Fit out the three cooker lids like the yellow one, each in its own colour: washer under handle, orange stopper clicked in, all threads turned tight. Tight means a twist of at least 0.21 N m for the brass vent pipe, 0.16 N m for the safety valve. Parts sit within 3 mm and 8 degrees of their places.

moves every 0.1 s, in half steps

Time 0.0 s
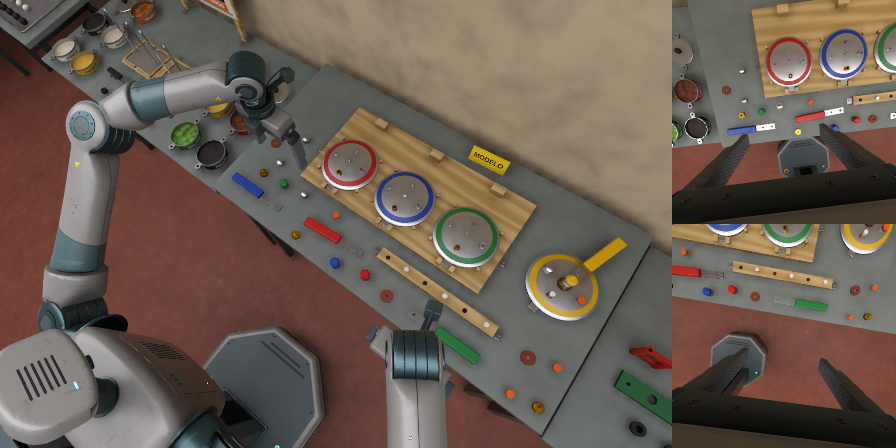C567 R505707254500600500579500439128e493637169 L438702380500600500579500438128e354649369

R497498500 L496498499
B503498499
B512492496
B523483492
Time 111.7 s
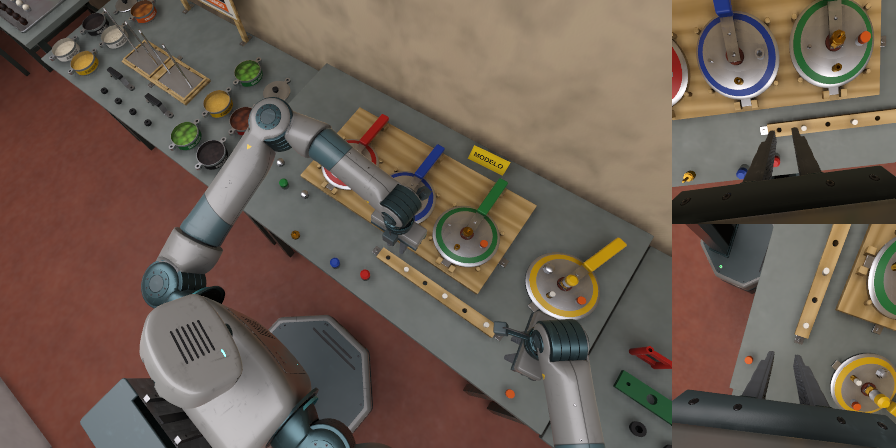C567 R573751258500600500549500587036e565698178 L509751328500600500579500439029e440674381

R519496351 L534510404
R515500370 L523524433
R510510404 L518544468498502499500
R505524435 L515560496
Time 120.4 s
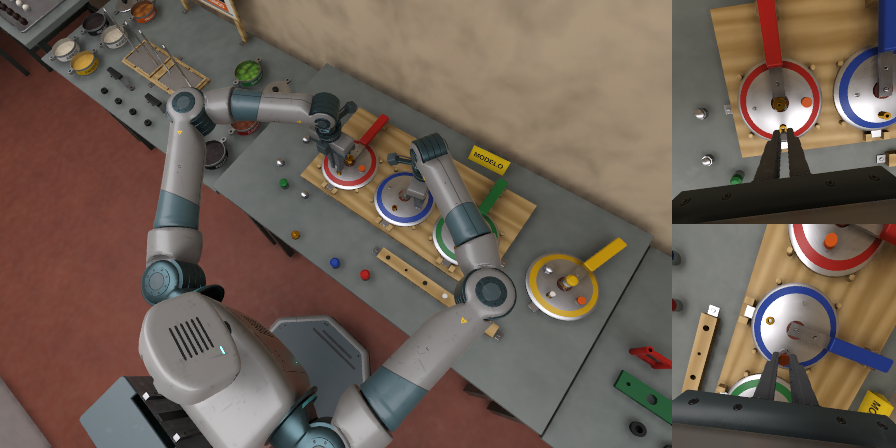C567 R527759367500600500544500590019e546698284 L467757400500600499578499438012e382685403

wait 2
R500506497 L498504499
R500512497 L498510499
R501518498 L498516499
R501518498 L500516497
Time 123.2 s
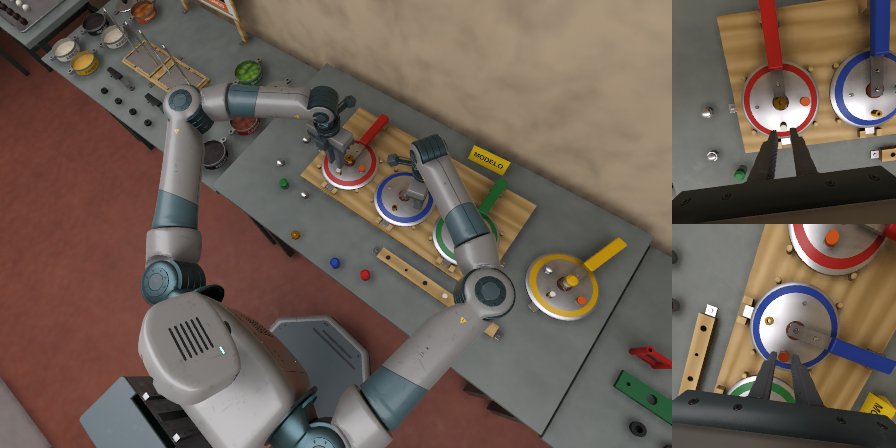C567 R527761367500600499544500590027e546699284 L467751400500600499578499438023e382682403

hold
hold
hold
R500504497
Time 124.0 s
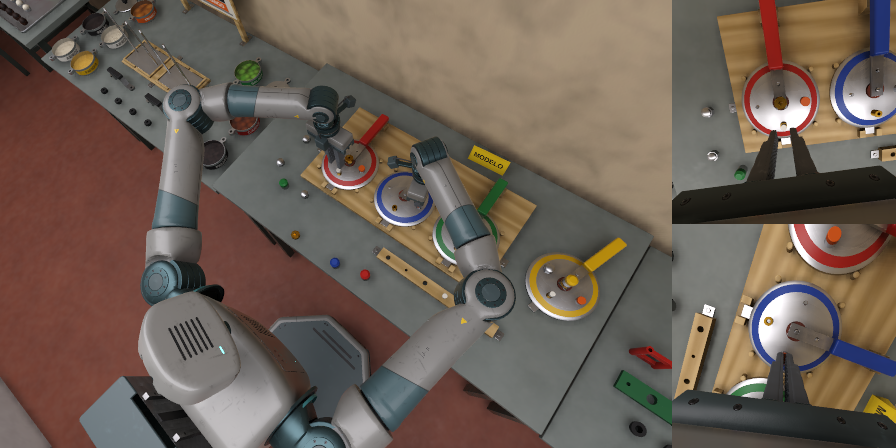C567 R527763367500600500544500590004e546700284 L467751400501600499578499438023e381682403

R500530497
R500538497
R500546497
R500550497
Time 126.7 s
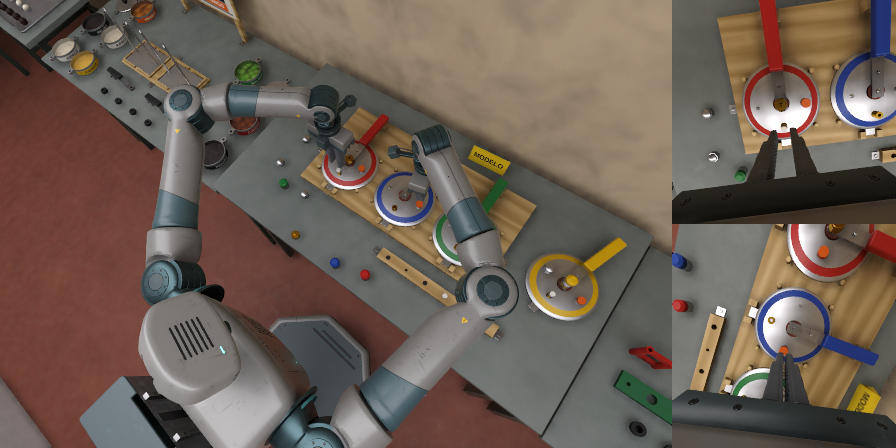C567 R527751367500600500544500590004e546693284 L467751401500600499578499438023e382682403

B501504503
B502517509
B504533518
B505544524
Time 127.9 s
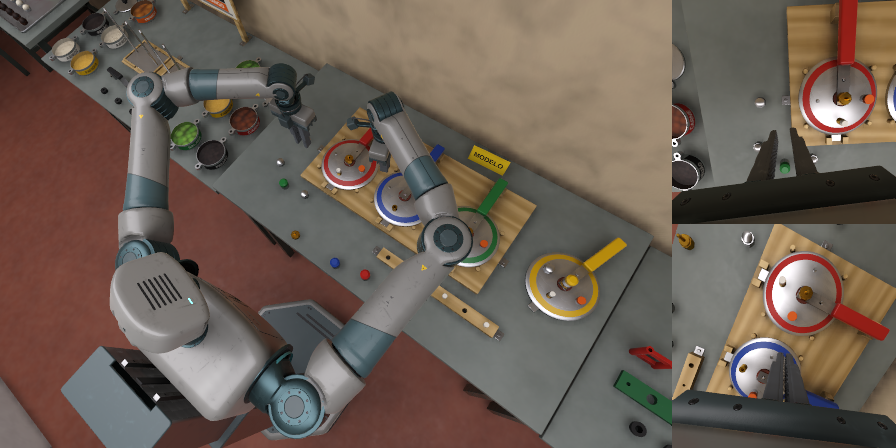C567 R503751392499600500537500593004e528693312 L441751421500600500583500445023e355682417

hold
R501498496
hold
hold
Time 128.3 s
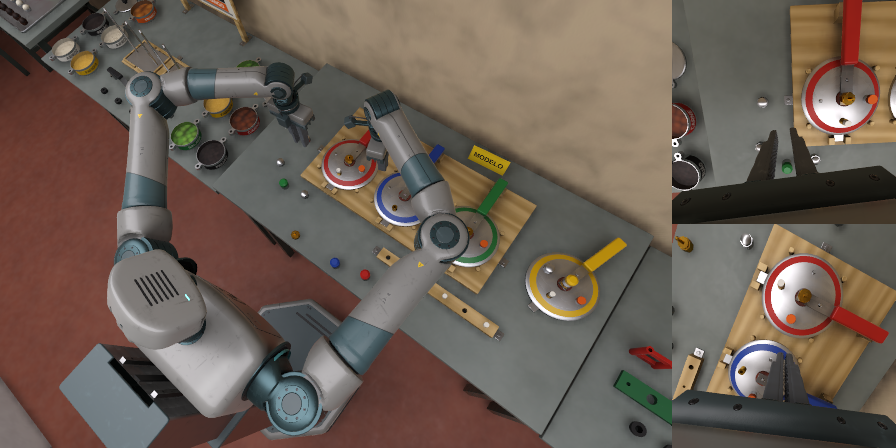C567 R502751393500600500537500593004e527693312 L439752422501600499583499445023e354682417

hold
R498498499
hold
hold
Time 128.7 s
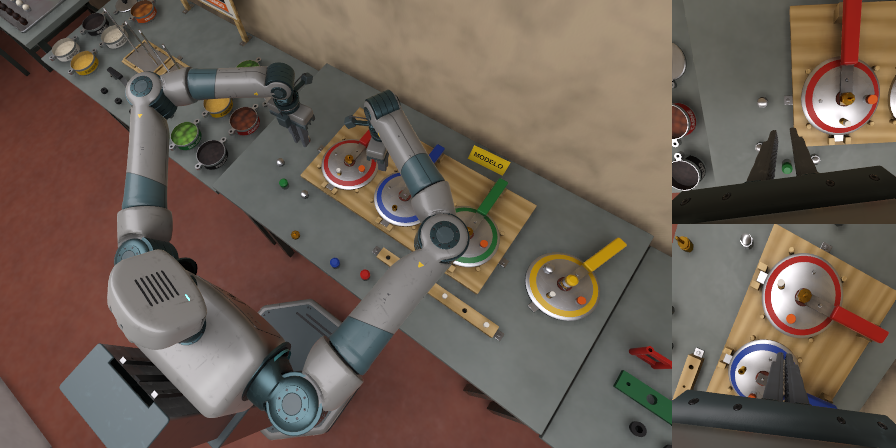C567 R502751393500600500537500593004e527693312 L439752422501600499583499445023e354682417

R488500490500488500538 L495498496500488500518
R472502481500474500500 L491498495500472500500
R445502466500450500500 L483498496500446500500
R423502455500430500500 L475496495500422500500
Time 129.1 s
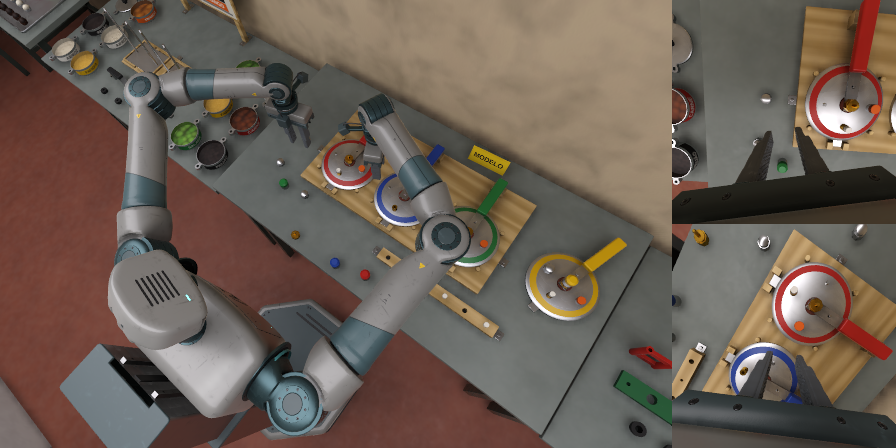C567 R498752391500600500526500597042e528694312 L438752421501600499590499456041e353682417

R401502444500410500500 L468496494500402500500
R384504435500396500500 L464496493500386500500e471494497
R375504430499388502500 L461498493500378500500e470490495
R372504428499384502500 L461498493500374500500e468488494
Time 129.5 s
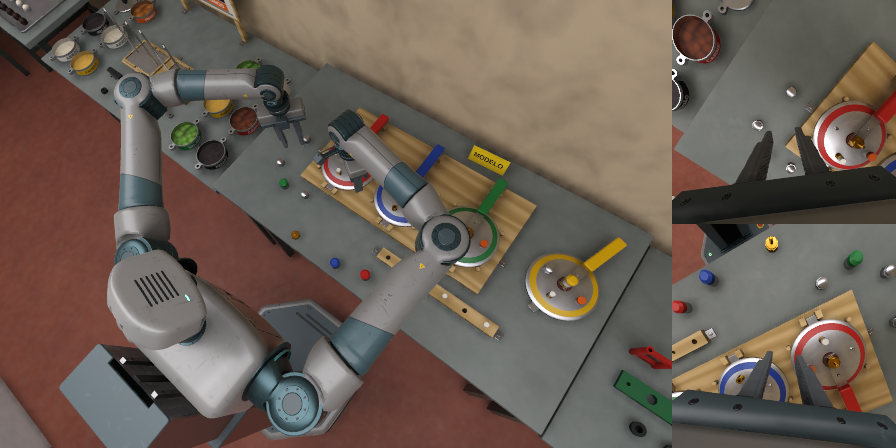C567 R479752381501600500465500594042e528694312 L432751421501600500598499521041e347681416

R372504428499384502500 L461498493500374500500e468492494
R374504429499384502500 L461498493500374500500e468494494
R373504430499384502500 L460498495500374500500e468496494
R373504430499384502500 L461498493500376500500e468496494
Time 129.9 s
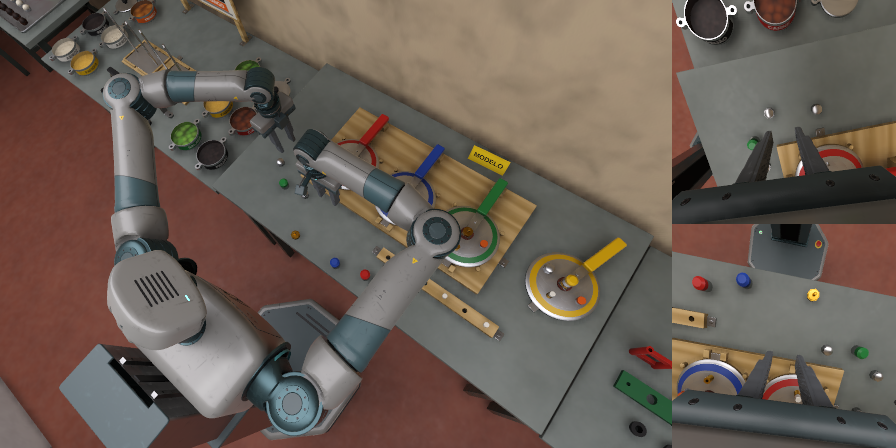C567 R458753370501600500415500553042e524695316 L426751420501600501561499579041e341679415

R372504428499384502500 L464498493500386500500e471496494
R374504429499386502500 L470500492500400500500
R387502435499396502500 L477510493500424500500
R402504445500410500500 L481524497502446501500
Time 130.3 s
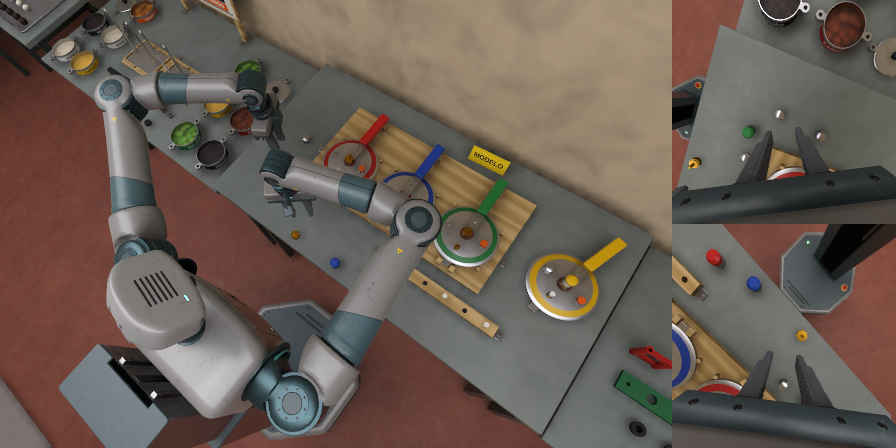C567 R439754360501600500400501494042e515696323 L421752420501600501512499599041e336679414

R426512458500432500500 L479556497502470501500
R449526467499454502500 L474578496
R474546472499474502500 L474576496
R491562474 L481554497
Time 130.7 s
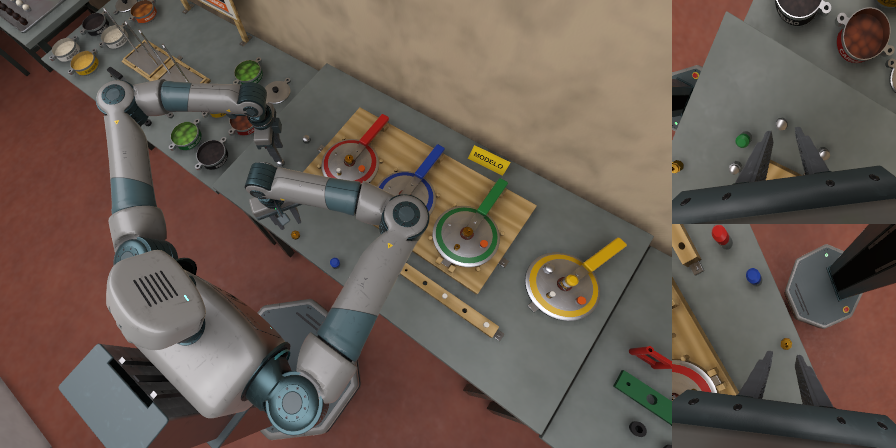C567 R430759355501600500405501468042e510699327 L417763420500600501503499600041e334684414

R501556477 L490528497500500500500
R504540483 L497510497
R503520490
hold
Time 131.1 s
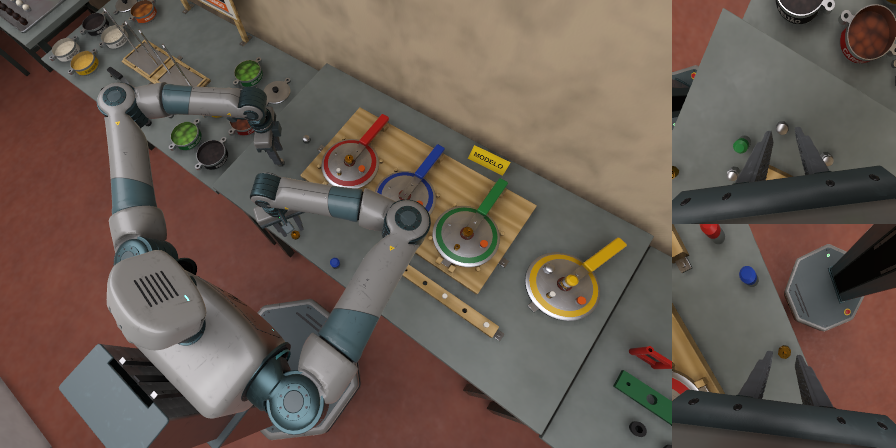C567 R431766352500600500405500467042e511704326 L416766420500600501503499600041e332686414

hold
hold
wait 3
L500496494
hold
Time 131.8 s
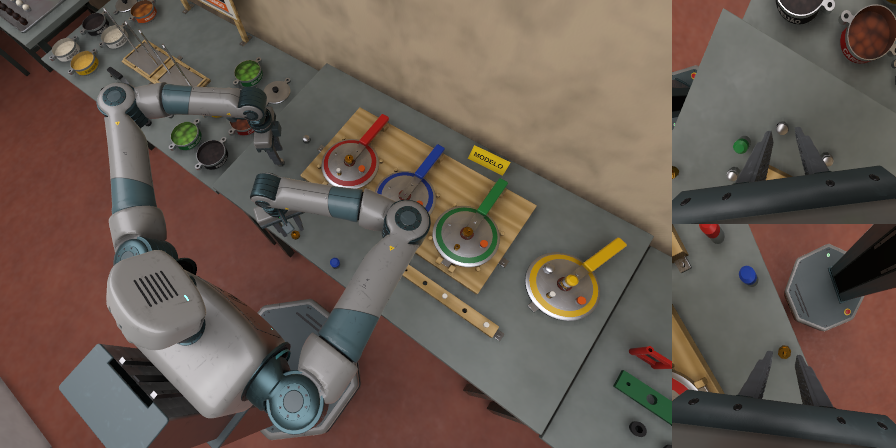C567 R431766352500600500405500468042e511705326 L416766419500600501503499600041e332686414

L498496493
hold
hold
L500496497
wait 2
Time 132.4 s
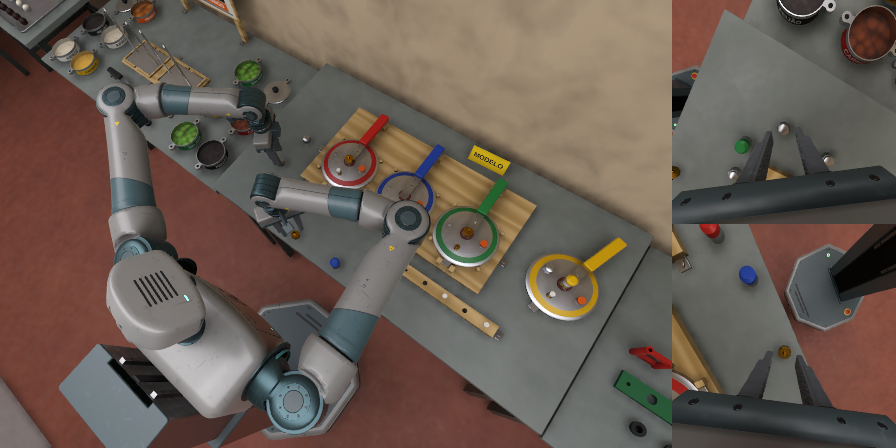C567 R431766352500600500405500468042e511705326 L416766419500600501503499600041e332686414

hold
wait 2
R500522494500498500500 L500522497500504500500e506506502
R500544494 L498544496500508500500e507514504
R500556494500496500500 L498556496500508500500
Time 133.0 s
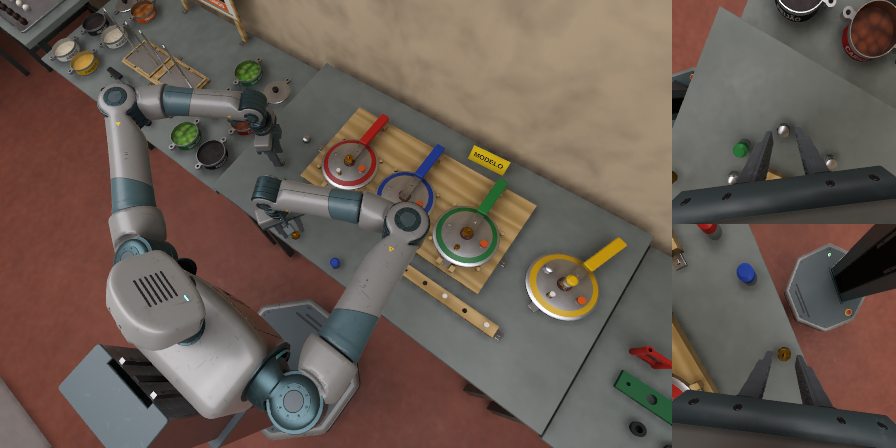C567 R431770352500600500406500467042e511706326 L416770419500600501505499600041e332686414

R500550497 L500550497
R500532497 L500532497
R500518497 L500518497
hold
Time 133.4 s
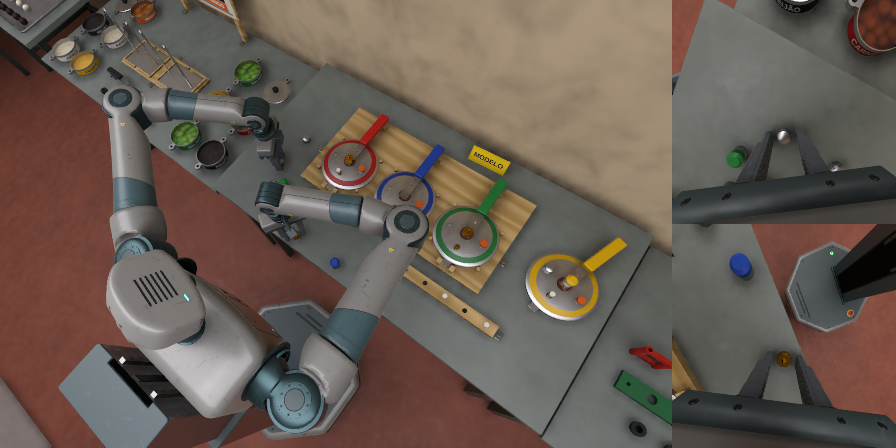C567 R431775352500600500406500466042e511711325 L416775419500600501507499600041e333689415

R500502497
hold
R500500497500500500460 L500498497500500500460
R500498497500500500460
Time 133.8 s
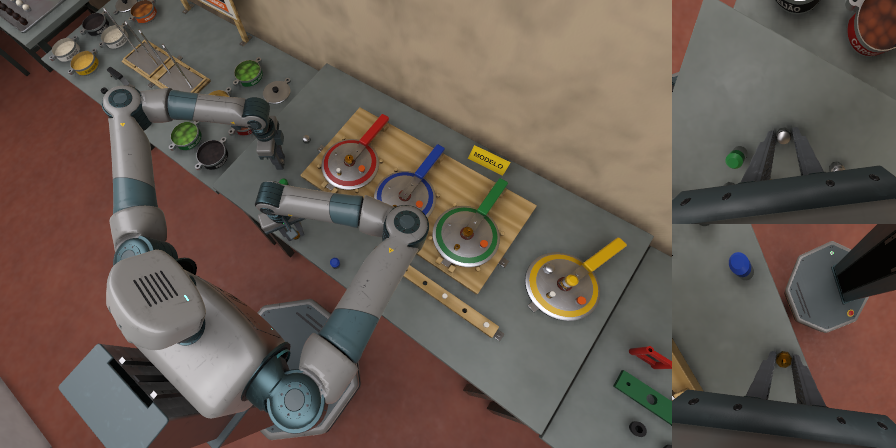C567 R431776352500600500406500466026e511711325 L416776419500600501507499600025e333689415

R500498497500500500470
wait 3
R500466497 L501466498
R503434497 L501434498500498500500
R514402502500488500500 L508400499500488500500
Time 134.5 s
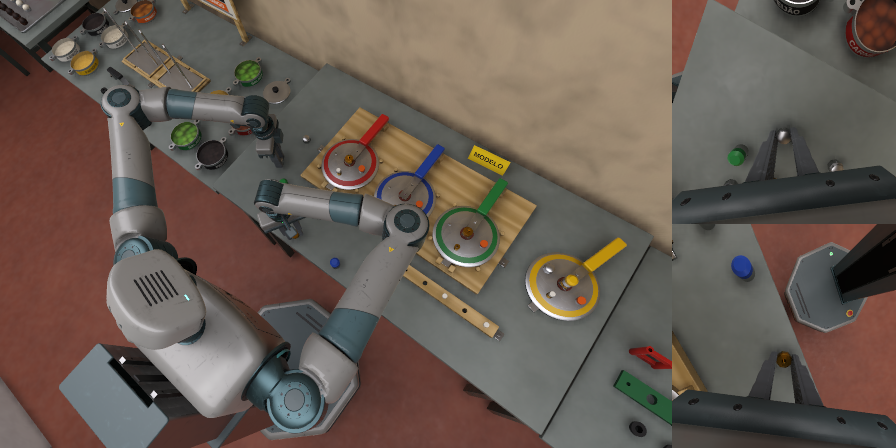C567 R431772352500600500406500466026e511709326 L416772419500600501506499600025e332688414

R530390505500472500500 L517386496500474500500e517448496
R558400513500448500500 L532386496500450500500
R582422521500428500500 L546398495500428500500
R601452526500410500500 L556430496499410502500
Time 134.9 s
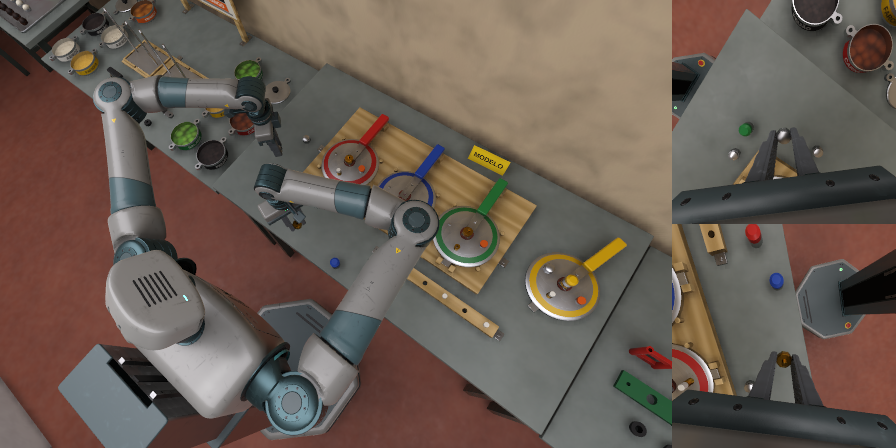C567 R438756354500600500416500445026e516699322 L420755419500600501484499599025e335680414

R613476531500398500500 L564462497500400503500
R619490531500392500500 L566486496502394501500e573478507
R622498533500388500500 L569494496502392501500e574480506
R623498532501388498500 L569496496501390498500e574480503
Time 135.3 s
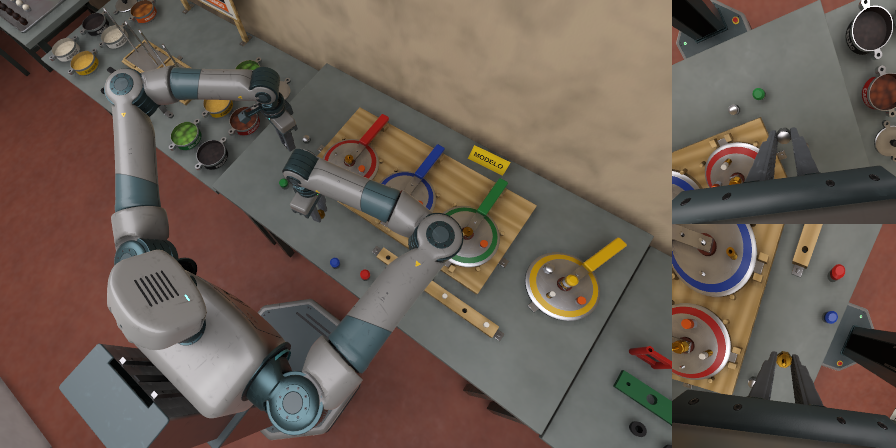C567 R454754359500600500453500412026e526699314 L429750419499600500439499579025e346675415

R623498532501388498500 L568496495501390498500e572482502
R622498533501388498500 L566498496501390498500e572482499
R622498533501388498500 L566498496501390498500
R622498533501388498500 L568498498500392500500
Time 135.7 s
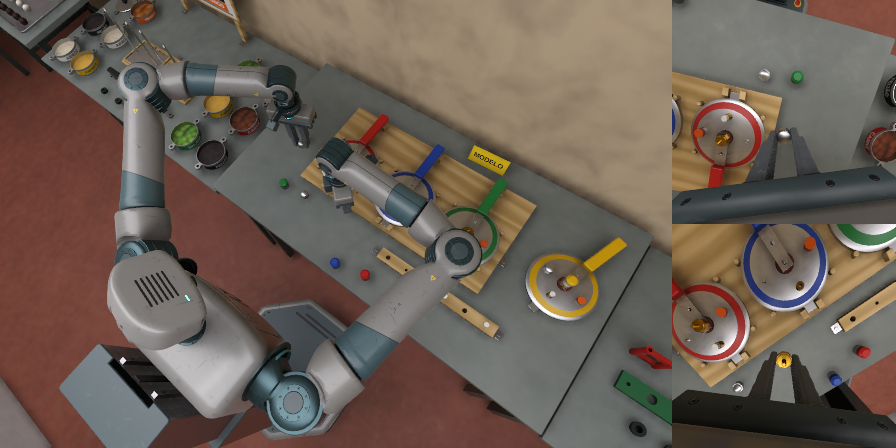C567 R476754365500600500520500402026e534700305 L441750419499600500403499522025e357672415

R621498530500388500500 L569498496500392500500
R621498530500388500500 L569496496500392500500
R623498532501388498500 L568498495503390500500
R620498532501388498500 L568498495503390500500e574484487
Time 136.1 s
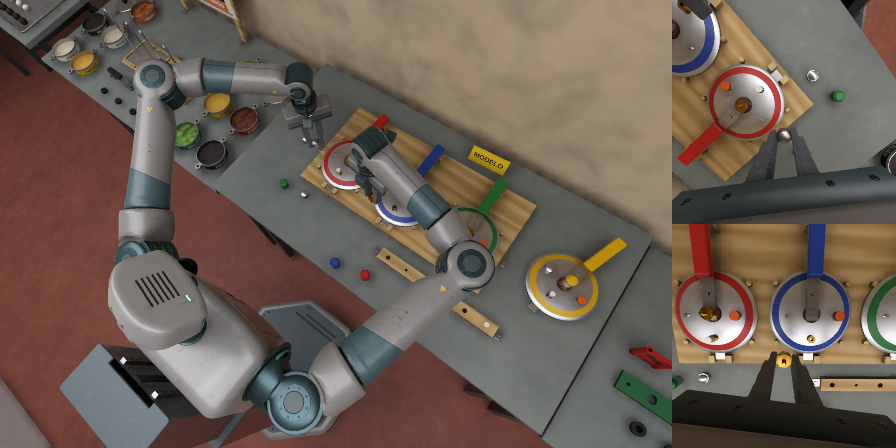C567 R496754371499600499573500432026e539700299 L452750419499600499407499463025e369670414

R613496531501394498500 L562498495501398498500e570484486
R601498526501404498500 L558496497501408498500
R581502522501424498500 L544506498500426500500
R558506515501444498500 L531518498500446500500
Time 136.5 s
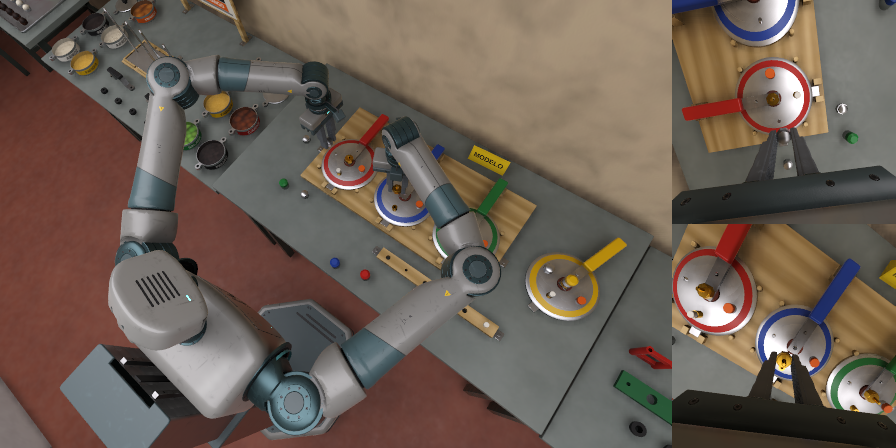C567 R513754376499600500598501480026e541699296 L462750418499600499439499421025e378667411

R535514509501466498500 L518534497500468500500
R516520503 L508546497
R504522498 L501548498
R500518497 L500542497
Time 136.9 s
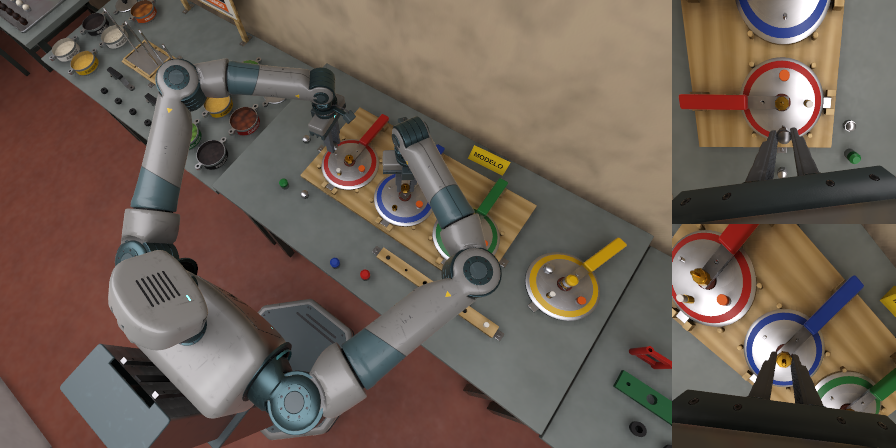C567 R517757377500600500600500494026e541701296 L464757418499600499450499413025e382670412

R498512499 L498528499
R498506499 L500516497
R498502499
hold
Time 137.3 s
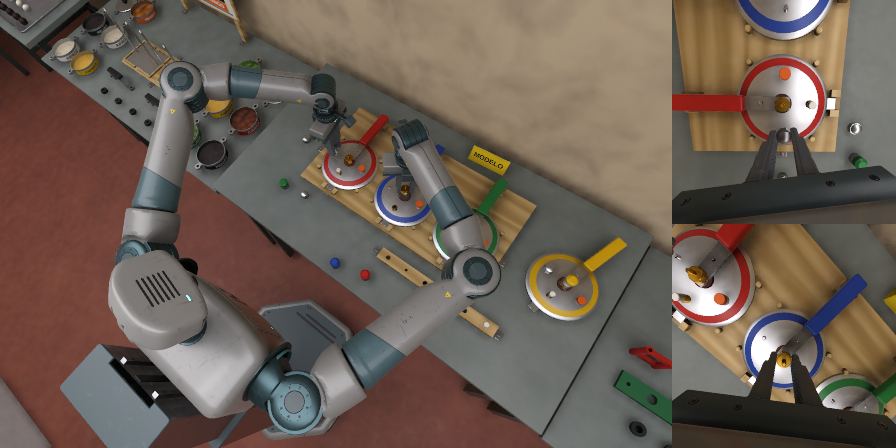C567 R517759377500600500600500495026e541702296 L464761418499600499450499413025e382672412

L500500497500498500500
L498498499
hold
hold
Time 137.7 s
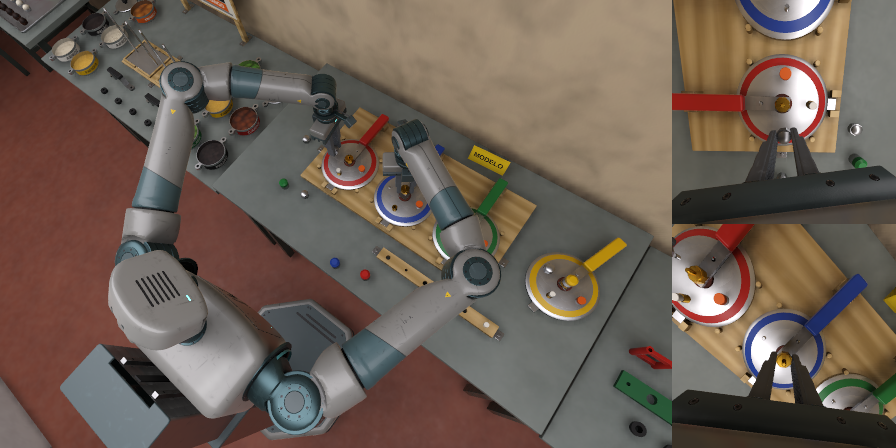C567 R517759377500600500600500494026e541702296 L464761418499600499451499413025e382672412

hold
hold
hold
L497498497
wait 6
R500506494 L501504498
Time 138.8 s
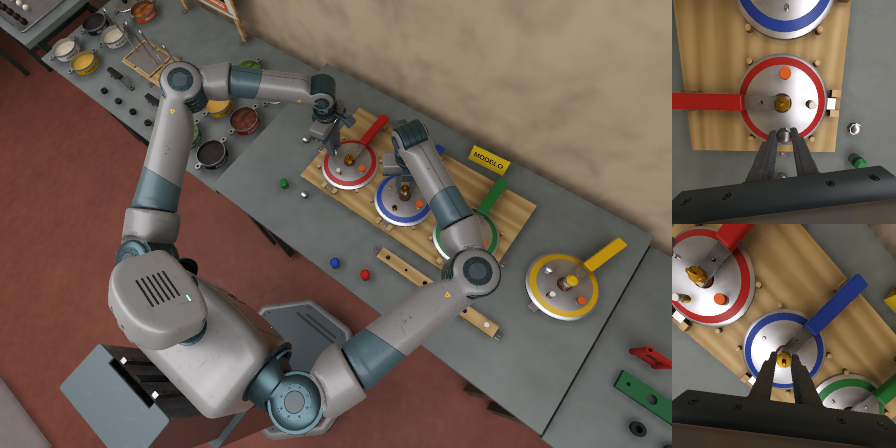C567 R517759377500600500600500494026e541702296 L464761418499600499451499413025e382672412

R501512493 L501510498
R501516493 L501516498
R501516496 L501516498
R500516497 L500516497
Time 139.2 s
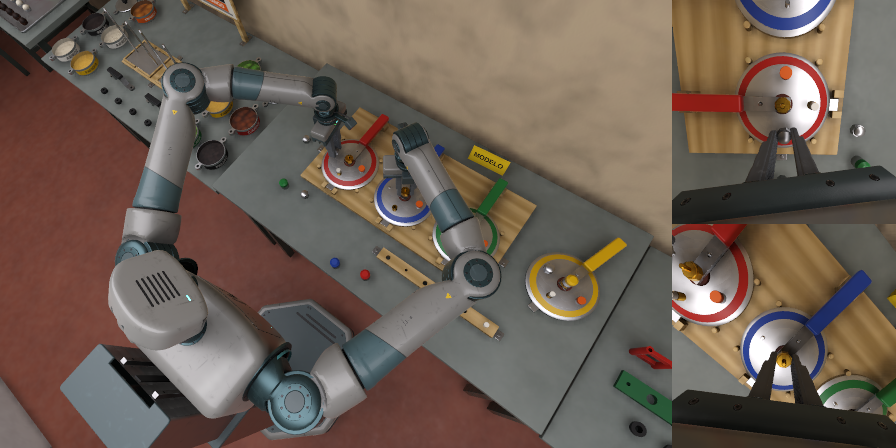C567 R518761376500600500600500494026e542703295 L464764418499600499451499413025e382674412

R500516497 L500516497
R498512496
hold
L498500499
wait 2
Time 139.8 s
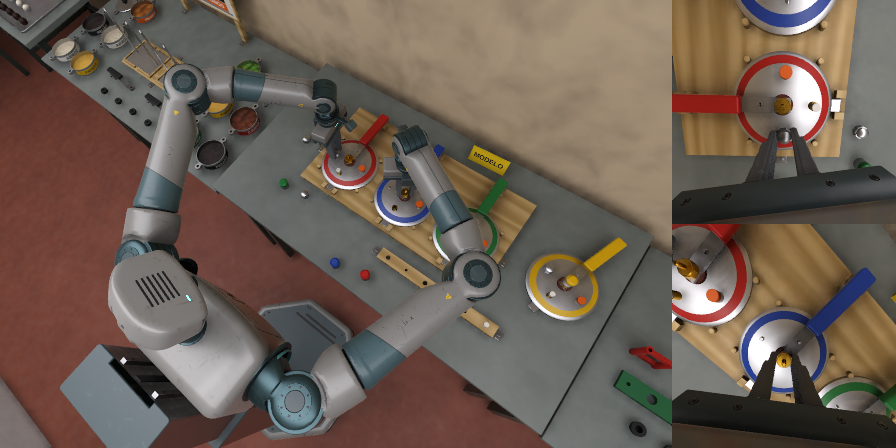C567 R518763376500600500600500494026e542704295 L465766418499600499451499413025e383675413

hold
R500500497500506500500 L498498499500508500500
R500500497500546500500 L498498499500548500500
R500500497500592500500 L498498499500592500500
R500498497500628500500 L498498499500628500500
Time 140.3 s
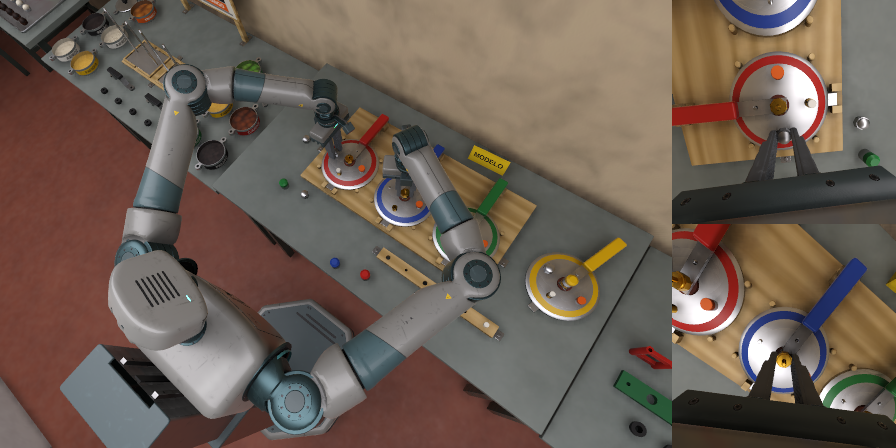C567 R518763376500600500597500475026e542705295 L465766418499600499434499425025e383676413

R500498497500646500500 L498498499500644500500e502522504
R500498497500652500500 L498498499500650500500
R500498497500652500500 L498498499500650500500
R500498497500652500500 L498498499500650500500
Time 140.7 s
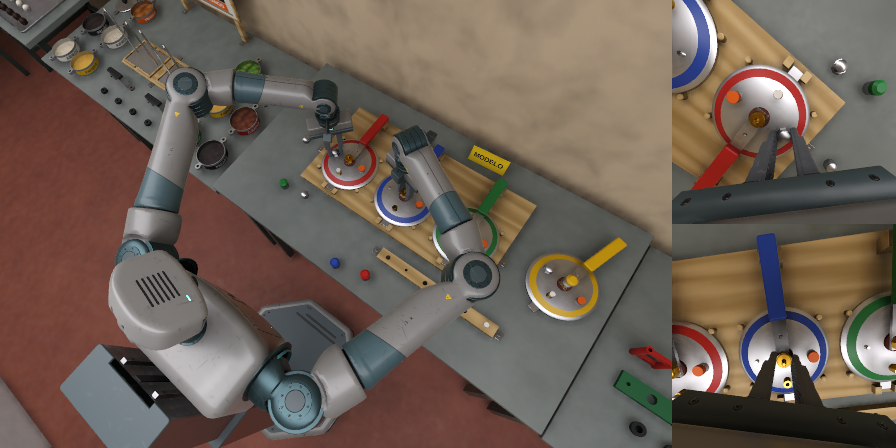C567 R518763376500600500549500413026e542706295 L465766418499600500400499495025e382679414

R498498499500652500500 L498498499500652500500e502520504
R498498499500652500500 L498498499500652500500
R498498499500652500500 L498498499500652500500
R498498499500652500500 L498498499500652500500
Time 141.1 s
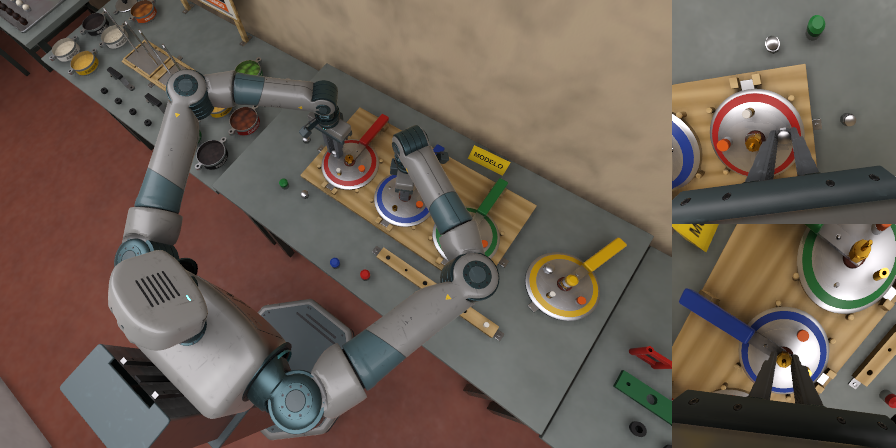C567 R518763376500600500467500406026e542707295 L465766418499600501430499571025e381682415

R498498499500652500500 L498498499500652500500e500518503
R498498499500652500500 L498498499500652500500
R500498497500652500500 L498498499500652500500
R500498497500652500500 L498498499500652500500
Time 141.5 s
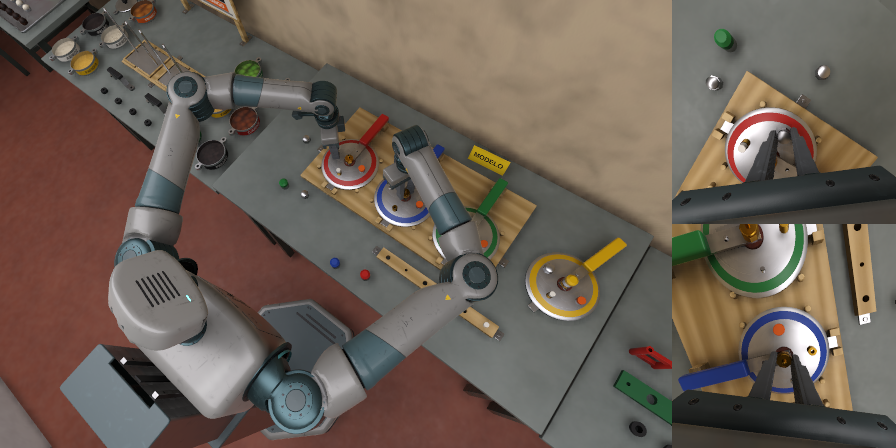C567 R518763376500600500412500452026e541708295 L465766418500600501496499600025e380684415

R498498499500652500500 L500498500500652500500e504512501
R498498499500652500500 L500498500500650500500
R498498499500652500500 L500498500500650500500
R498498499500652500500 L498498499500652500500
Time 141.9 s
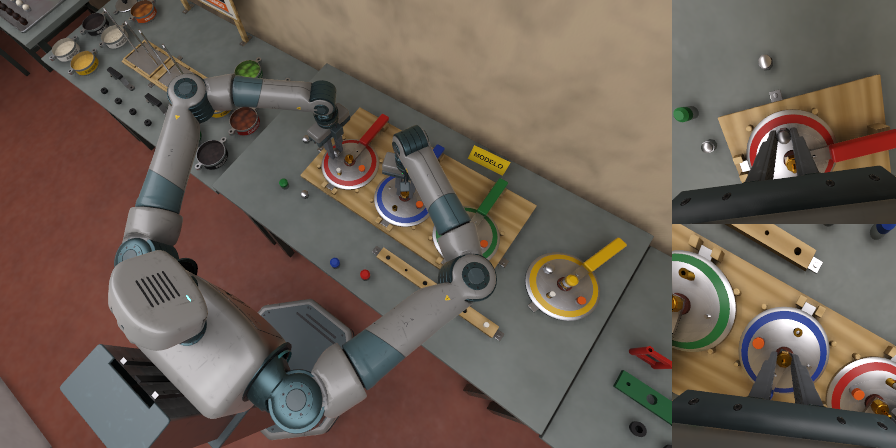C567 R518764376500600500410500543026e541710296 L465766418501600501578499562025e379686416

R498498499500652500500 L498498499500652500500
R498498499500652500500 L498498499500652500500
R498498499500652500500 L500498497500652500500e506510500
R498498499500652500500 L498498496500652500500
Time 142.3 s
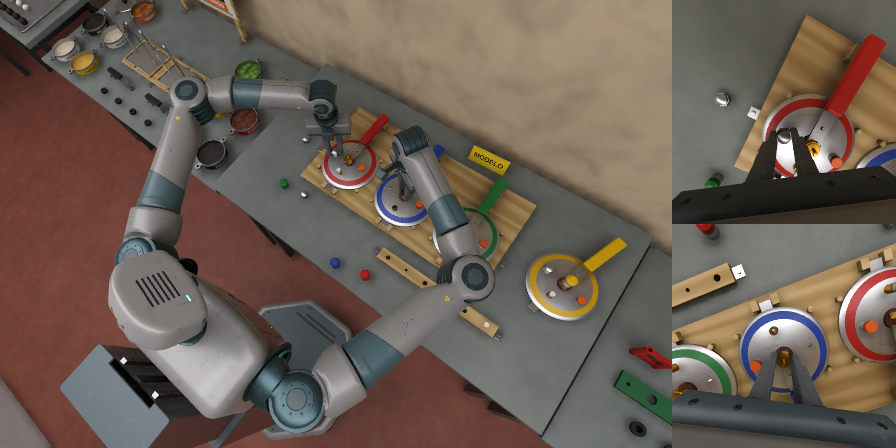C567 R518764376500600500472500596026e541712296 L465766419501600500599499483025e379688416

R498498499500652500500 L498496496500652500500
R498498499500654500500e491524508 L498496496500652500500
R498498496500646500500 L498496496500644500500
R498496496500606500500 L498496496500604500500
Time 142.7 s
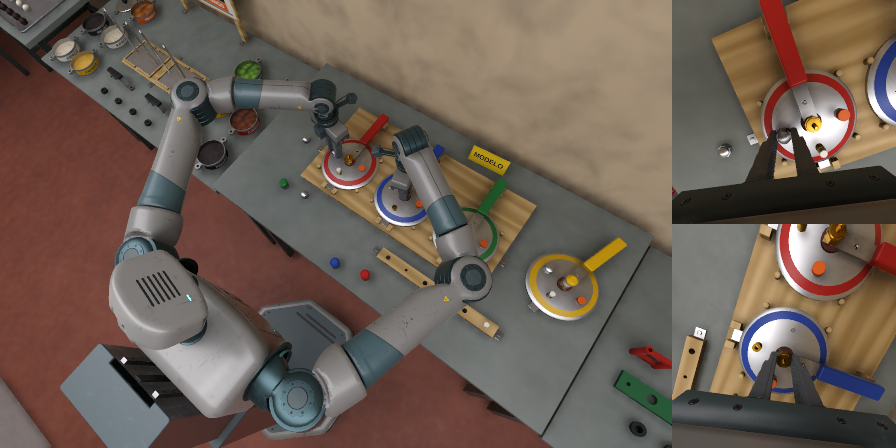C567 R518764376500600500553500585026e540715296 L465766418501600499554499416025e379690416

R498496496500560500500 L500496497500560500500
hold
hold
hold
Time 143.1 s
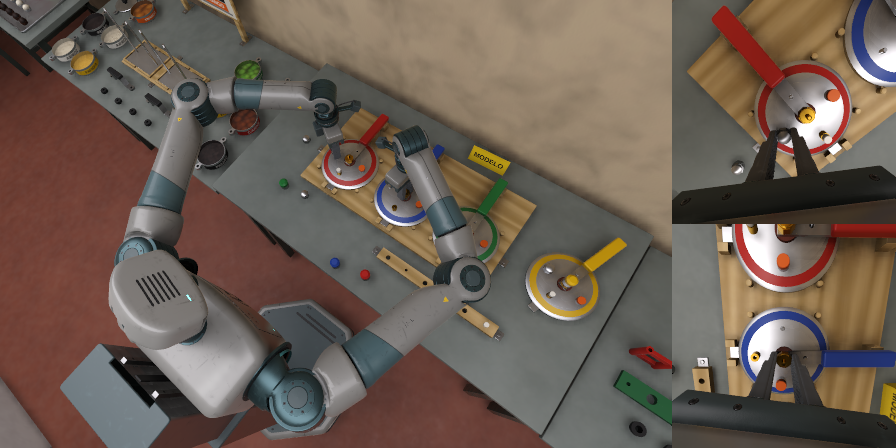C567 R518764376500600500573500568026e540716296 L465766418500600499530499405025e379690416

hold
R498498499500500500510 L498498499500500500510
Re499490504 L498498499500500500509
hold
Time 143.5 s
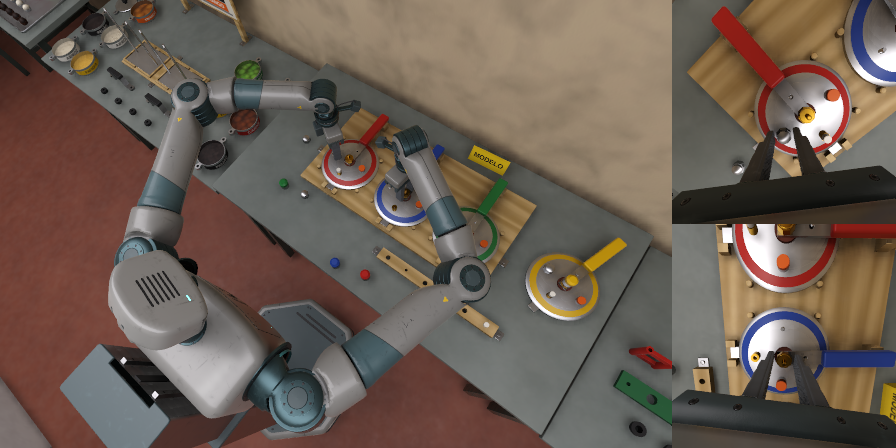C567 R517763376500600500573500568036e540716297 L465766418500600499530499405034e379690416

R500500497
R500500497500476500500e503484500 L500500497500474500500
R500498497500430500500e506466500 L500498497500430500500
R500496497500388500500e508452497 L500498497500386500500
